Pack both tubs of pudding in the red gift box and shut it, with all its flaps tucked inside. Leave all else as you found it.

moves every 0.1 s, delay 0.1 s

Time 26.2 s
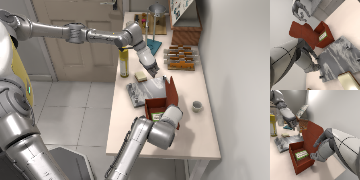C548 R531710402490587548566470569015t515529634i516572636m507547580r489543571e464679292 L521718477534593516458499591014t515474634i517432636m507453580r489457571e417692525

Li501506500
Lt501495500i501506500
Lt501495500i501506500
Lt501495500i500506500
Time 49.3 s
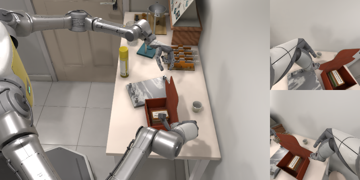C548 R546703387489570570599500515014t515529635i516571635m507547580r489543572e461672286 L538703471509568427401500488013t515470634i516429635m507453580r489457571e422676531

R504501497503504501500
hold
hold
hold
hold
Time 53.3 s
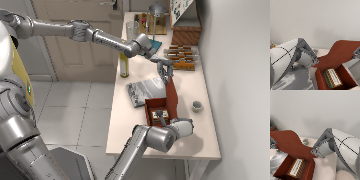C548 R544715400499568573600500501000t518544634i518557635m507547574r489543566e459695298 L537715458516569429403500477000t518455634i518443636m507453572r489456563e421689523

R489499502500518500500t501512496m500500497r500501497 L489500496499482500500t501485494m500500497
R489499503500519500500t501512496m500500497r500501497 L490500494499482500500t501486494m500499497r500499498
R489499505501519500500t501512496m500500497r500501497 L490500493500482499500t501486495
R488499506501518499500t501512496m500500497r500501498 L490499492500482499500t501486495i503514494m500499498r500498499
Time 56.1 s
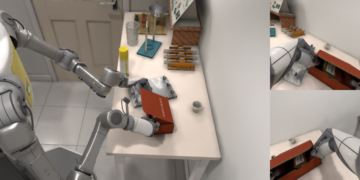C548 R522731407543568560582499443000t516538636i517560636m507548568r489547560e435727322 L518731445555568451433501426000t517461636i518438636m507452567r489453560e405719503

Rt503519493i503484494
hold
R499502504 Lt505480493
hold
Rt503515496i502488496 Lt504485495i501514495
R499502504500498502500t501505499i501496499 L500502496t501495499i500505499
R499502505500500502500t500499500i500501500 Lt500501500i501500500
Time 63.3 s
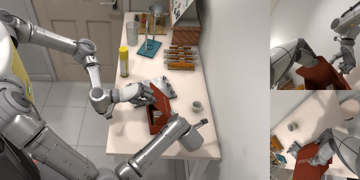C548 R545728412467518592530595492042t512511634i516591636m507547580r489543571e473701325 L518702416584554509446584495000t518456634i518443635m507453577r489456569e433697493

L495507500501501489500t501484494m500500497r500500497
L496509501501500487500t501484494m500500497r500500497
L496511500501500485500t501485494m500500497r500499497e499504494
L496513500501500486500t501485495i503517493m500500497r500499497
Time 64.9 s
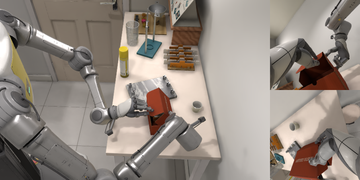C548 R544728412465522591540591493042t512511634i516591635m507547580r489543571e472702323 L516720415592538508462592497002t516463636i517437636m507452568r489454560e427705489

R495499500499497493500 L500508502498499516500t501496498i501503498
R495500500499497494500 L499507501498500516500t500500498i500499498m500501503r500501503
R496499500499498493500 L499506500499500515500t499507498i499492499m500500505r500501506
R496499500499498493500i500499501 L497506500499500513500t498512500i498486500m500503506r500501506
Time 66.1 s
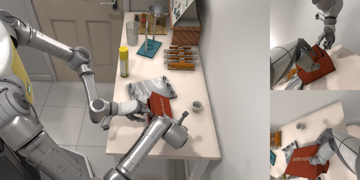C548 R541730412468540586572569495031t513518634i517581635m507547576r489544569e464706317 L512732415567574506426567493018t515472634i516422635m507453580r489457571e424708491

R495502501499499489500t500503500m500500497r500500497 L482497499i500501501
R494502501500499488500t500502500i500498500m500500497r500500497 L480495498i500503500e496503503
R494503501500499487500i500499500r500501498 L477494498t499503500i500501500e496503503
R495503501500499486500m500500501r500501500 L476493498t499506500i500497499e495504502
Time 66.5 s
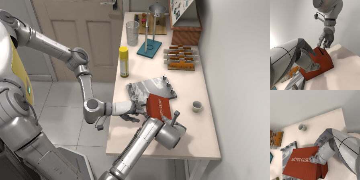C548 R539731412473546585583555496027t513519634i517578635m507547573r489544565e460709315 L504731414567574506426567493017t515473634i516424636m507453580r489457571e421710493

R495504501500499486500m500500502r500500502 L477492498t498509500i500493500e495504501
R495504500500499487500m500500503 L479491498t498510500i500490500e496504501
R495504500500500488500r500500503 L481492498t498511500i500489500e496504500
R495504501500500490500i500500501m500500502 L483493499t498511499i500489499e497503500
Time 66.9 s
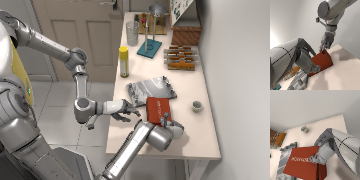C548 R538733412483551584593536497027t514520634i517577635m507547575r489544567e454713314 L494728413567574506426567493035t513484634i516413636m507453580r489457571e419712494

R496504501500500491500t500500501m500500502r500500502 L485493499t498511499i500489499e497502500
R497503501501500493500 L488494500t498511500i500489500e498502500
R497501501501500495500t500499500m500500502 L492496500t498511500i500489500e499501499
R498501501500500497500t500501500i500498500r500500501 L495497500t498511500i500490500e500500499
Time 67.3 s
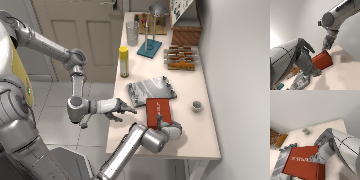C548 R538734412488552584596527497027t514520634i517578636m507547577r489544569e450716314 L489726413567574506426567493054t511497634i516400635m507453580r489457571e418713494

R498502501t500501500 Lt498510499i500490499
Lt499508499
hold
hold
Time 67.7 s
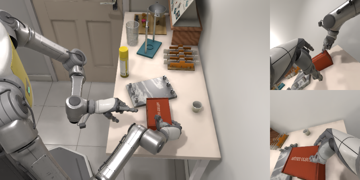C548 R538734412488552585597526497027t514520634i517578636m507547578r489544570e450716315 L489725413567574506426567493073t509510633i516388634m507453580r489457571e418713494

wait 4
R499500500t500498501i500501500 L498498502
R500496499t498487502i499514502m500500501r500500501 L496496503
R501488496t496474500i500525500m500500502 L493492504
R501479492t496473498i500526499r500499502 L491489505
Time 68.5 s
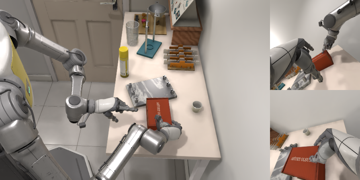C548 R538732411489553584597526497047t511507636i516592638m507547579r489544570e450715314 L488724414567574506426567493073t509510633i516388634m507453580r489457571e418713494

R500472487i500520497 L490488506
R498468483 L489488506
R495467481i500504499 L489488506
R492467481 L490488507e501496506
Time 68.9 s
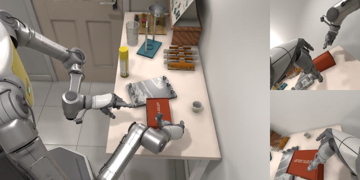C548 R538721405489553584597525497073t509490633i516610635m507547580r489543572e452710307 L484720416567574506426567493073t509510633i516388634m507453580r489457571e417713497

R489468482 L490488507e502496506
R489470484 L491489506e501498505
R491477488 L493491505e500499503
R494485492 L495494503e500499501
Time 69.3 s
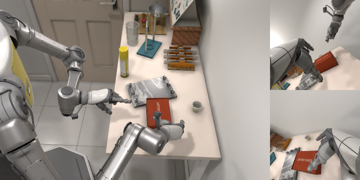C548 R534709397489553584597525497074t509490633i516612634m507547580r489543572e451704299 L481715418567574506426567493073t509510633i516388634m507453580r489457571e417712499

R496492497 L497497502e500499500
R498497499 L498499501
hold
hold
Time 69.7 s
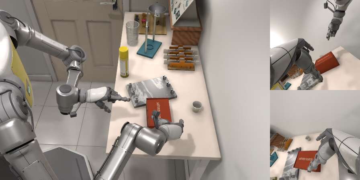C548 R533706396489553584597525497074t509490633i516612634m507547580r489543572e451702297 L480714419567574506426567493073t509510633i516388634m507453580r489457571e417711499

hold
hold
hold
R499499500
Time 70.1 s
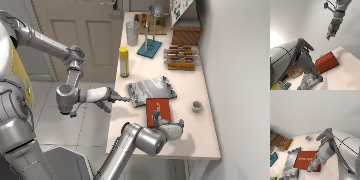C548 R533706396489552584597525497074t509490633i516612634m507547580r489543572e451702297 L480714419567574506426567493073t509510633i516388634m507453580r489457571e417712499

hold
hold
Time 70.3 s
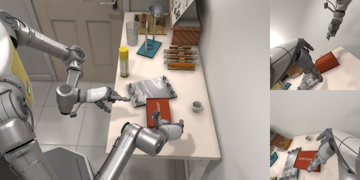C548 R534706396489552584597525497074t509490633i516612634m507547580r489543572e450702297 L480714419567574506426567493073t509510633i516388634m507453580r489457571e417712499

hold
hold
hold
hold
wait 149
done
